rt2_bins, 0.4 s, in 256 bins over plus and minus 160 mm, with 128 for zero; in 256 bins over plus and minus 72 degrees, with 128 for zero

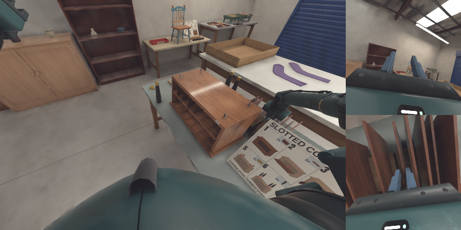R 459 -682 105, 11 -33 -94, -95 -32 0, 15. L 521 260 667, 89 -9 45, -10 -100 0, 42. Base. Head -11 47. Camera 107 -15 647, 67 -13 -73, -18 -98 0

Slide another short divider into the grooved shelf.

0 128 128 114 128 128 128 220 128 128 128 128 128 128 158 128 128 128 128 128
